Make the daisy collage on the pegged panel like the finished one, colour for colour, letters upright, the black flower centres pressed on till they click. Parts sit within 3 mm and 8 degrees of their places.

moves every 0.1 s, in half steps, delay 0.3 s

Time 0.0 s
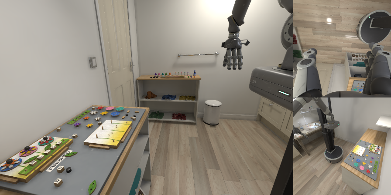C519 R643526492500600500481500402152t500408676i530590678m500590678r470590678e612415408

hold
B500500496
B500500486
B500500471
R504500499 B500500457
B500500446
B500500438
R502500499 B500500432
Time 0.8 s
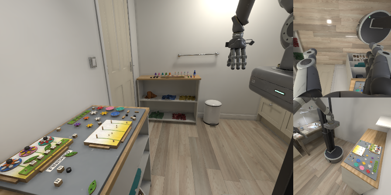C519 R652526491500600500475500403152t500408676i530590678m500590678r470590678e615415409

B500500428
B500500427
B500500429
B500500435
B500500444
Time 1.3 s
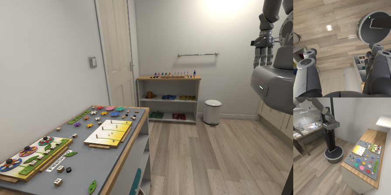C519 R689527479500600500452500413152t500408676i530590678m500590678r470590678e631415409

B500500454
R499498501 B500500466
B500500480
R496500502 B501500494
B508500503
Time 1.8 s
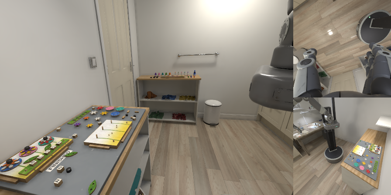C519 R717527461500600500434500425152t500408676i530590678m500590678r470590678e647415405

B520500509
B533500513
B544501518
B553501521
R496500502 B558501522
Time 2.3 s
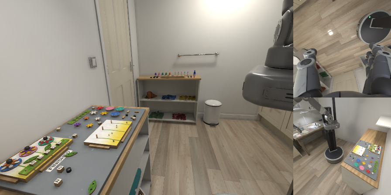C519 R714526464500600500433500426152t500408676i530590678m500590678r470590678e645415407

B562501523
B563502525
B561502524
R500498500 B557501521
B551501518
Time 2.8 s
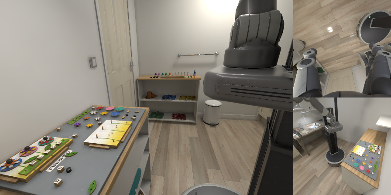C519 R679527492500600500440500420152t500408676i530590678m500590678r470590678e618415428

R503500497 B541501516
R503500497 B530501512
B518500506
hold
hold
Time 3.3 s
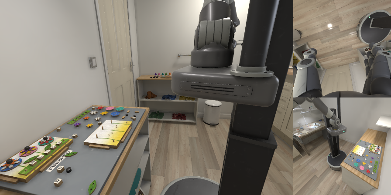C519 R646527514500600500446500416152t500408676i530590678m500590678r470590678e588415446

hold
hold
hold
hold
hold
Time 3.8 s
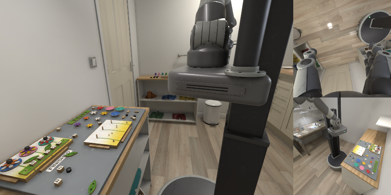C519 R644526515500600500446500416152t500408676i530590678m500590678r470590678e584415449

R500502500
R500510500e500510500
R500522500e500524500
R500534500e500536500
R500546500e501542502
